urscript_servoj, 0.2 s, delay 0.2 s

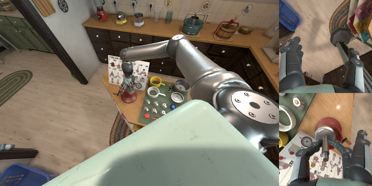R joints 82 30 -105 80 -71 -3 50, 571 -191 188, -1 0 -100, 0 100 0, 9, tips 0 -15 144, 23 89 140, 0 12 146, -23 89 140. L joints 5 139 -14 131 -51 32 -137, 349 439 469, 0 0 -100, 0 -100 0, 126, tips 0 76 145, 23 -74 147, 0 -74 147, -23 -74 147. Torso joints 931. Base. Head -29 57. Camera 117 -32 844, 47 -26 -84, -48 -88 0
servoj([1.4394, 0.5174, -1.8322, 1.3896, -1.2325, -0.0509, 0.8798]) # right
rq_move(236) # right
set_thumb([0.000, -0.015, 0.144]) # right
set_index([0.023, 0.089, 0.140]) # right
set_middle([0.000, 0.012, 0.146]) # right
set_ring([-0.023, 0.089, 0.140]) # right
servoj([0.0942, 2.4212, -0.2439, 2.2801, -0.8859, 0.5508, -2.3834]) # left
rq_move(0) # left
set_thumb([0.000, 0.076, 0.145]) # left
set_index([0.023, -0.074, 0.147]) # left
set_middle([0.000, -0.074, 0.147]) # left
set_ring([-0.023, -0.074, 0.147]) # left
set_torso([0.931])
set_base([0.000, 0.000, 0.0000])
set_head([-0.4998, 1.0006])

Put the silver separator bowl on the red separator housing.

servoj([1.4192, 0.3940, -1.8540, 1.1664, -1.2020, -0.0008, 0.7939]) # right
rq_move(255) # right
set_thumb([0.000, 0.006, 0.134]) # right
set_middle([0.000, -0.016, 0.130]) # right
servoj([0.0999, 2.4213, -0.2466, 2.2840, -0.8863, 0.5510, -2.3830]) # left
set_base([0.000, 0.000, 0.0002])
